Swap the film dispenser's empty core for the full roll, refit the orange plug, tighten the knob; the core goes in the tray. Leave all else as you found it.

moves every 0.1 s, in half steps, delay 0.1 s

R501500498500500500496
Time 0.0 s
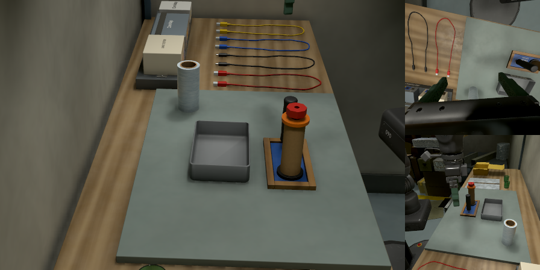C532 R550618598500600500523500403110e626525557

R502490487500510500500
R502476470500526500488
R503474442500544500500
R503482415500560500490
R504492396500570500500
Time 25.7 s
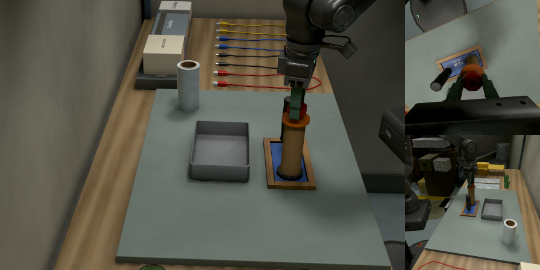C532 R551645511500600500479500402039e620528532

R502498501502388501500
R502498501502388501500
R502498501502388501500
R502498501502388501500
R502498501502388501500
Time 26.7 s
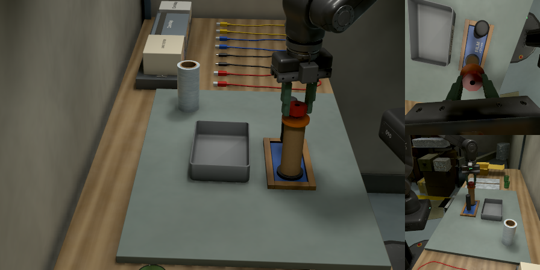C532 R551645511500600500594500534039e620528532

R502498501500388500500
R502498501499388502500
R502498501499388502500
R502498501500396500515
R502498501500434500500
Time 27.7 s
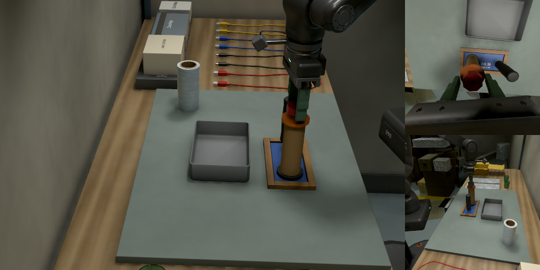C532 R551645511500600500488500599054e620528532

R502500501499548502500
R502500501499590502500
R502498501500608500500
R502498501500612500500
R502498501500612500500
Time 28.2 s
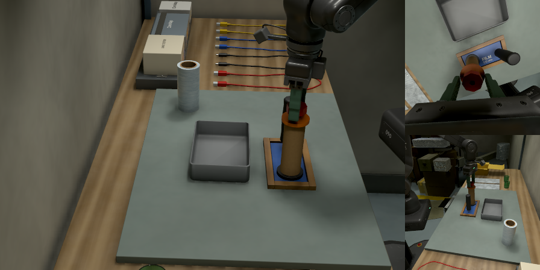C532 R551645511500600500542500591054e620528532

R502500501500612500500
R502500501500612500500
R502500501500612500500
R502498501499612502500
R500498500499612502500
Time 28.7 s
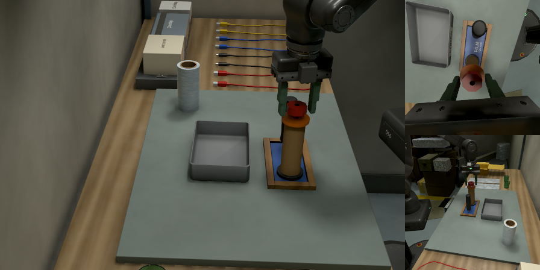C532 R551645512500600500600500508054e620528532

R502498501500612500500
R502500501500612500500
R502500501500612500500
R502498501498612499500
R500498500500612500500
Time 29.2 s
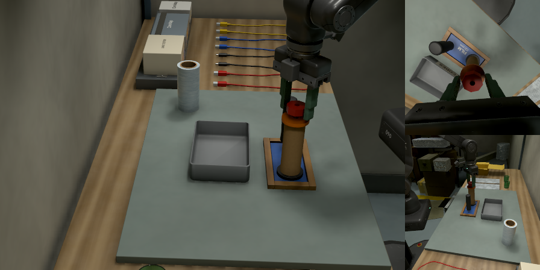C532 R551645512500600501556501417054e620528532

R500498500500612500500
R502500501499612502500
R502500501499614502500
R502498501500614500500
R502498501500612500500
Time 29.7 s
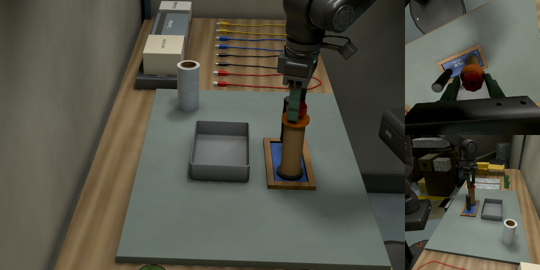C532 R551645512500600500455500411054e620528532

R502500501500612500500
R502500501499612502500
R502498501499612502500
R502498501500612500500
R502500501500612500500
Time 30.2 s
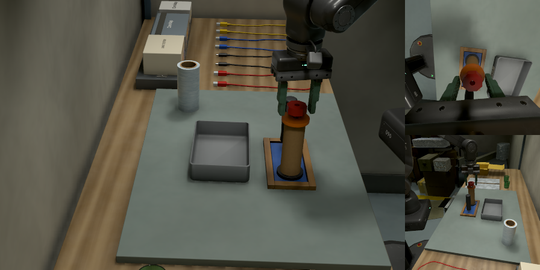C532 R551645512500600500400500495054e620528532

R500500500500604500460
R502498501500566500460
R502498501499524502460
hold
R502500501500500500460
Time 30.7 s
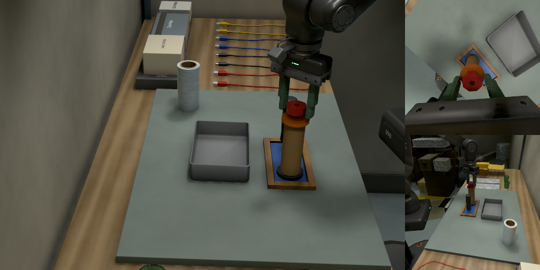C532 R551645512500600500422500562041e620528532

hold
hold
hold
R502500501500452500500
R502498501500406500500
R502498501500392500500
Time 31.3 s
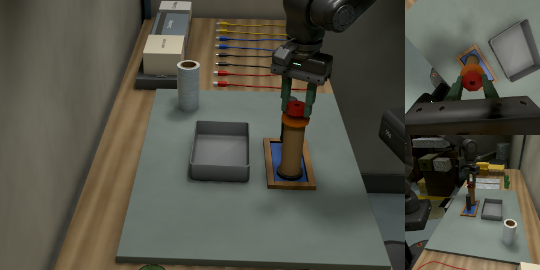C532 R551645512500600500409500541038e620528532

R502498501500390500500
R502498501500390500500
R502498501500390500500
R502498501500390500500
R502498501502390501500
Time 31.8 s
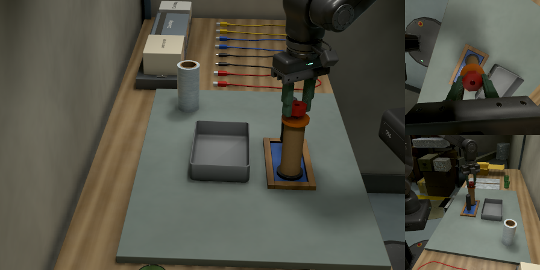C532 R551645512500600500418500443038e620528532

R502498501502390501500
R502498501500390500500
R502500501500388500500
R502498501502388501500
R502498501502390501500
